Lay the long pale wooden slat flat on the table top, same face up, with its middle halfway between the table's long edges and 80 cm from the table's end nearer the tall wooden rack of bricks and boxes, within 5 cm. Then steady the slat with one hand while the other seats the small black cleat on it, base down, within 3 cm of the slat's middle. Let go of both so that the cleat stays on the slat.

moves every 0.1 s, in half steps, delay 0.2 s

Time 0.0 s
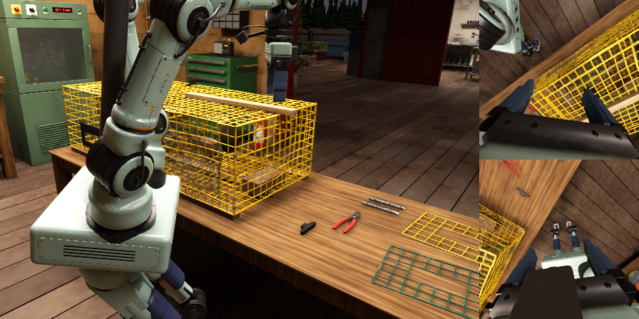C520 R523543486500600500509500400094e473495431 L447532584500600500491500600094e417489517

hold
R502492499 L502494499e486496508
R503476500e505476497 L503478500e468488518
R506458501e510454493 L504462499e457474526
R506450501e512440489 L504452502e458466527
R503458500500500500500e511440488 L503458500500500500500e466470524
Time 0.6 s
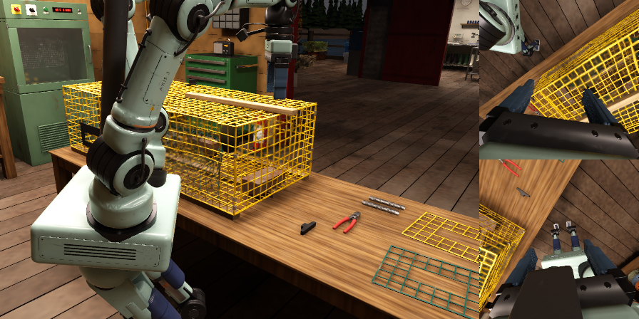C520 R523538486500600500509500400094e474492431 L448528584500600500491500600094e413487519

R497478500e506460488 L498474501e471484521
L494490499e478498513
hold
hold
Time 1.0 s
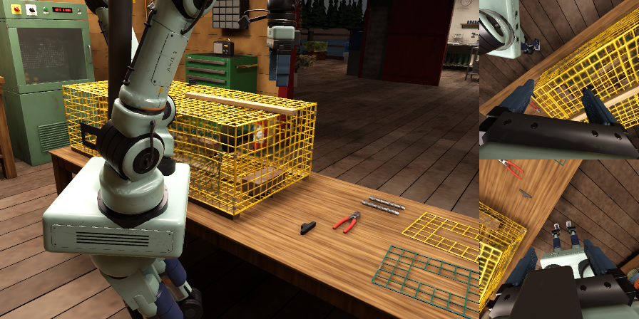C520 R523534486500600500508500400094e475484429 L448524584500600500491500600094e408484523

hold
R503500500
hold
L509508513501504504500
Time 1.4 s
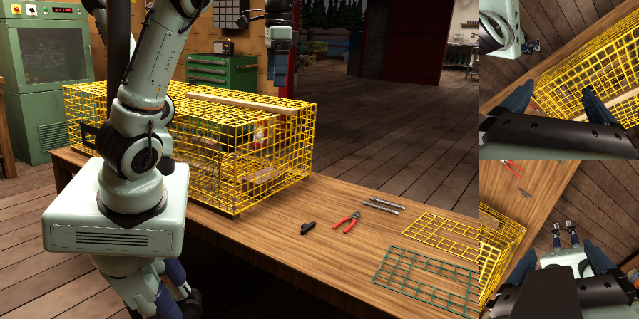C520 R523534486500600500509500400094e475484429 L448524584500600500491500600094e407484523

L522520531502512506494
L543536558504520512500
R503500500 L560550578504528517496
L568558589505532518500
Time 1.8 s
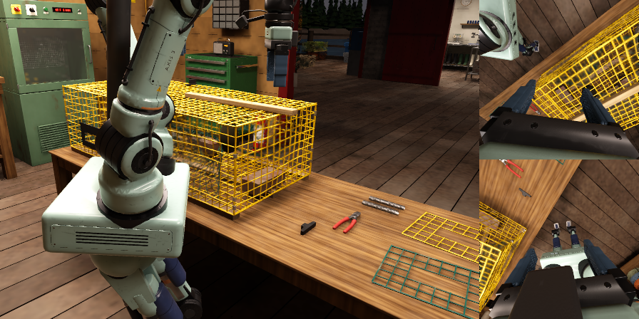C520 R522534486500600500509500400094e475484429 L452527590496600501499499600084e411483527

L570560592507534520496
L571560594508536519500
L573560596508536519497
L572560596507534520500
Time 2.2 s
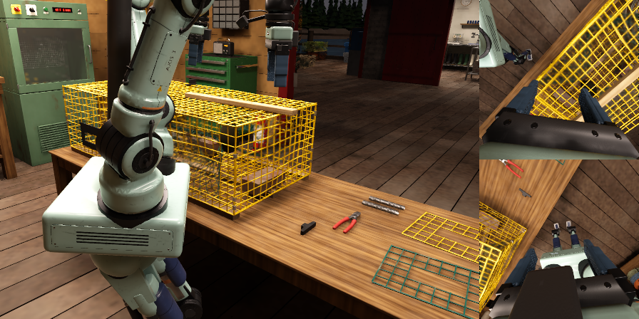C520 R523534486500600500509500400094e475484429 L464538606485599507519496598077e426482540

L574560597507534520496
L572560598507534520500
L572560598508536519496
L571560597508536519500
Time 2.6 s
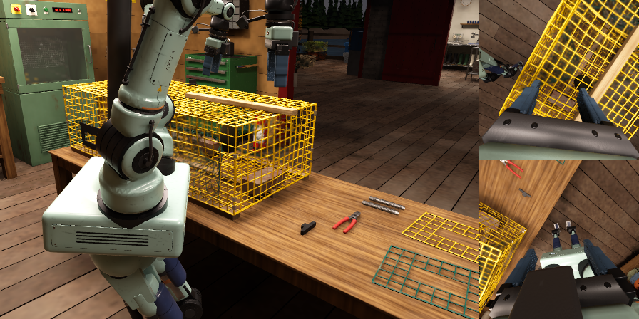C520 R523534486500600500509500400094e475484429 L475547620476596513537497593073e445486552

L572558596508536519497
L568554589507532517500
L561548579506528515500
L544536559505520511500
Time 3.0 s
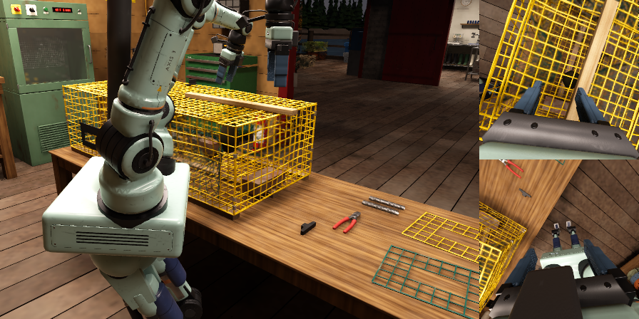C520 R523534486500600500509500400094e475484429 L487557636469593522555499583066e463496561

L525520536502512506500
L512508516501506502500
hold
hold
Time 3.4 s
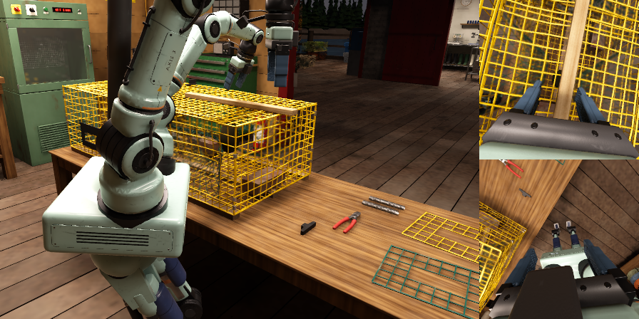C520 R523534486500600500509500400094e475484429 L493561644467591526563500578066e471504566

hold
L506522513500502500500
L513548525499504498500
L518570532
L516578530498504497500
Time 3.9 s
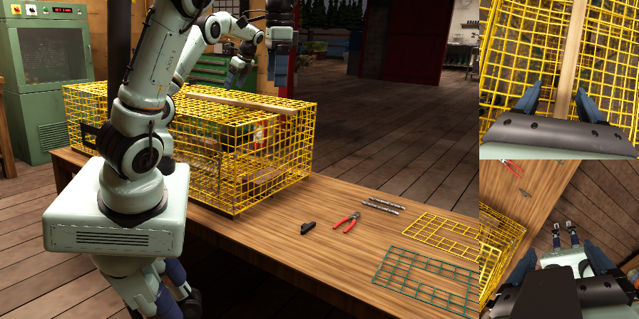C520 R523534486500600500509500400094e475484429 L494563645467591527564500577066e472505568

L511572519
L504562509
L501540502
hold
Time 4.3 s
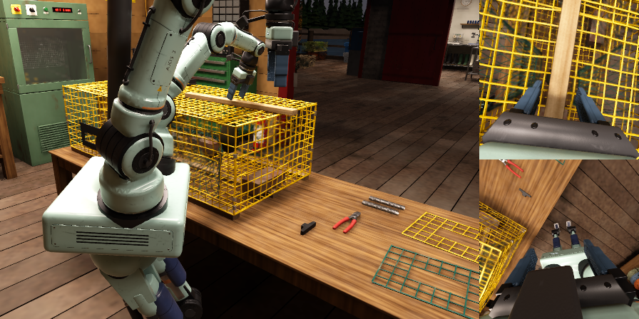C520 R523534486500600500509500400094e475484429 L496577650469591526565500576066e475511571

hold
hold
hold
L500500500500500500460
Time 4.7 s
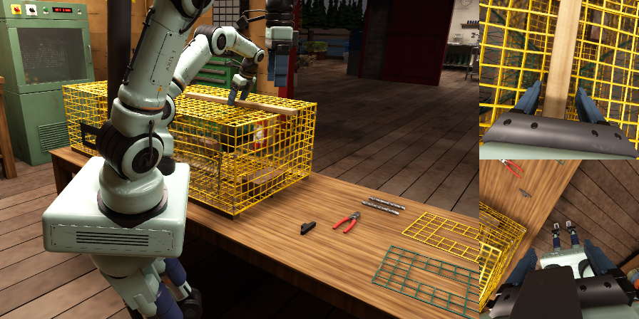C520 R523534486500600500509500400094e475484429 L496580650469591526565500576066e475512572

L500500500500500500460
L500500500500500500460
L500500500500500500490
L502486499501500502490
L503462498501502502490
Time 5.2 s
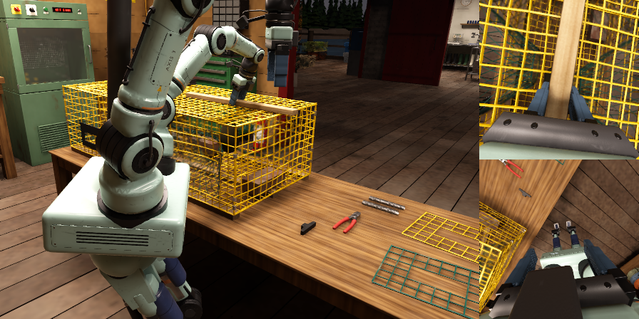C520 R523534486500600500509500400094e475484429 L496580650470592526565500576040e475512572

L515446487501510502500
L537448469500522500500
L559464451500534500500
L572478442500542500500
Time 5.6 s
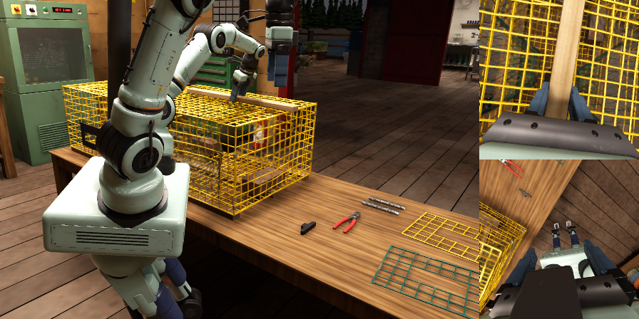C520 R523534486500600500509500400094e475484429 L499573648470591528569500572040e475509569

L575488437500546500500
L578494433500548500500
L578496433499546498500
L579496435499546498500
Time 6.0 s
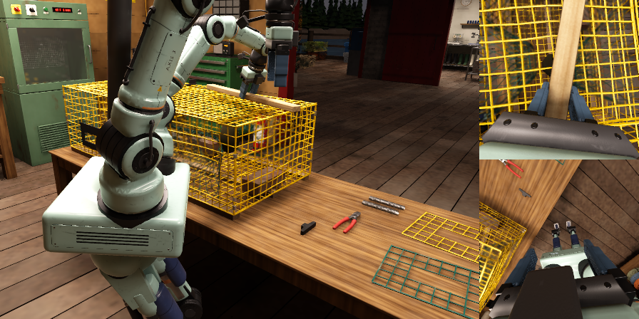C520 R523534486500600500509500400094e475484429 L511571638478591536586500551040e474502563

L579496435499546498500
L579496435500546500500
L578496433502546499500
L578494433502546499500
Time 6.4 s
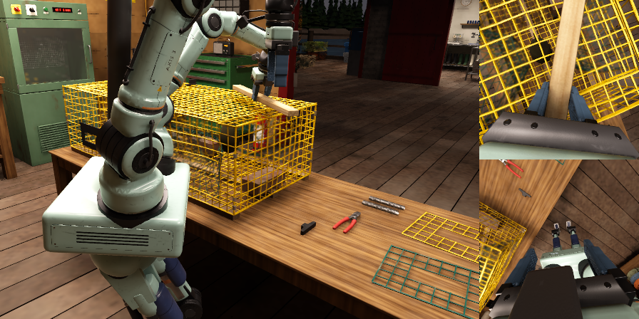C520 R523534486500600500509500400094e475484429 L526570625491591540598500522040e473499558

L576494431500548500500
L578494430500548500500
L578496433500546500500
L579496432502546499500
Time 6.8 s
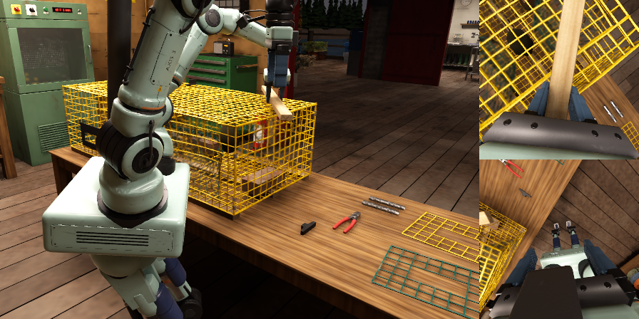C520 R523534486500600500509500400094e475484429 L538570615502591542600500497040e473497555

L576498431500546500500
L578498430500548500500
L576508431500546500500
L576524431502544499500
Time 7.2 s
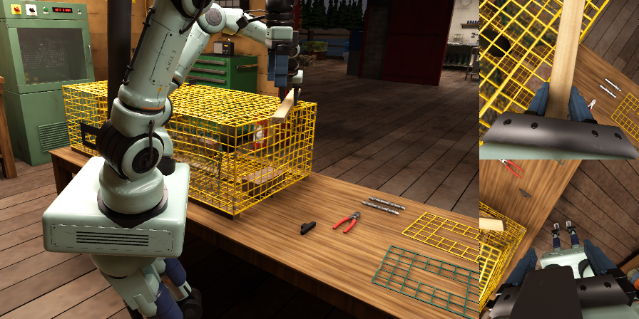C520 R523534486500600500509500400094e475484429 L551570603513591540595500469040e476497553

L569550439502540499500
L556580448502534499500
L539606462500526500500
L524624478500516500500
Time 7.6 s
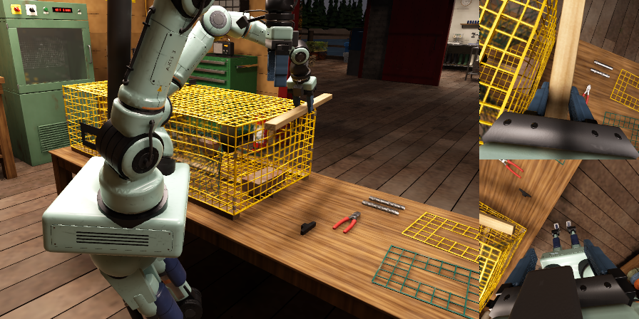C520 R523534486500600500509500400094e475484429 L565579591524590536583500444040e481500552

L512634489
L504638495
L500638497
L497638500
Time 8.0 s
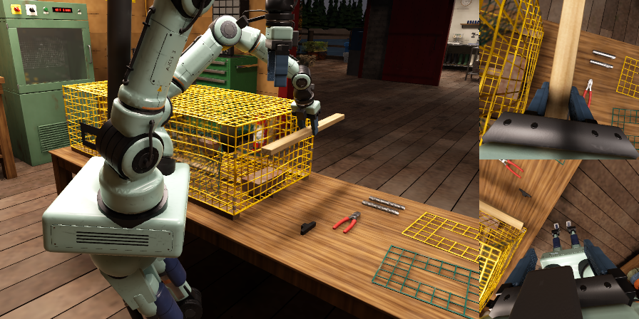C520 R523534486500600500509500400094e475484429 L567600589526590534580500440040e490508553

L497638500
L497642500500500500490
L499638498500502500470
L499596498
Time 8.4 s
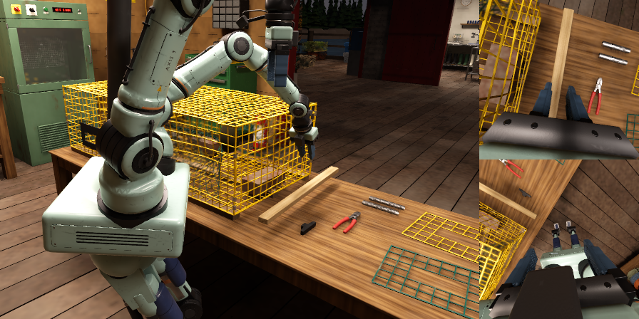C520 R523534486500600500509500400094e475484429 L567624589526590534580500440026e499520553

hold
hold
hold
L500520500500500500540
